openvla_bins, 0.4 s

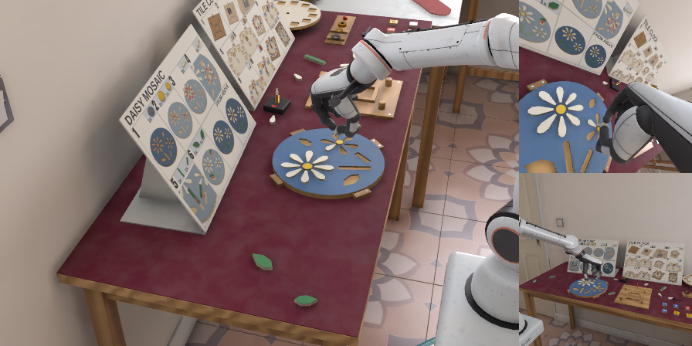R 182 -99 1605, 19 71 68, -62 -45 64, 0, tips 24 49 155, 26 79 157, 9 62 98, -14 58 86, -30 57 78. Base. Camera 969, -3 -79 -61

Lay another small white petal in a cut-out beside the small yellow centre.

152 128 166 130 155 151 0 128 128 128 128 128 128 128 128 128 128 128 128 128 128 128 128 128 128
